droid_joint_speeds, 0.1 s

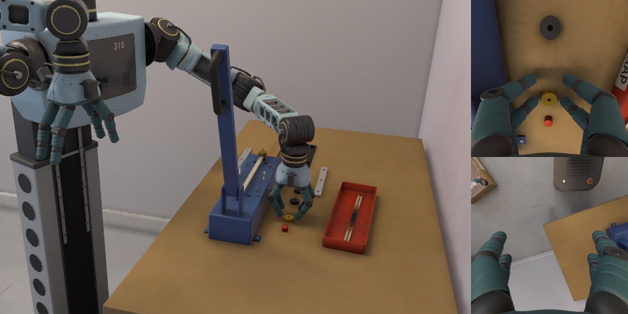R joints -3 119 24 132 -55 84 137, 329 -262 304, 0 0 -100, 0 100 0, 112, tips 19 -66 131, 19 66 131, -19 66 131, -19 -66 131. L joints 50 36 -58 82 -124 94 57, 515 225 24, -3 6 -100, 94 34 -1, 34, tips 19 25 131, 19 -25 131, -19 -24 131, -19 24 131. Torso joints 708. Base. Camera 1034 -813 640, -51 77 -38, 82 57 3

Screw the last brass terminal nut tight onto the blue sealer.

[0.00, 0.00, 0.00, 0.00, 0.00, 0.00, 0.00, 0.00, 0.000, 0.000, 0.000, 0.000, 0.000, 0.000, 0.000, 0.000, 0.000, 0.000, 0.000, 0.000, -0.02, 0.01, -0.01, 0.01, 0.00, -0.02, 0.00, 0.70, 0.000, 0.000, 0.000, 0.000, 0.000, 0.000, 0.000, 0.000, 0.000, 0.000, 0.000, 0.000, 0.000, 0.000, 0.000, 0.00]
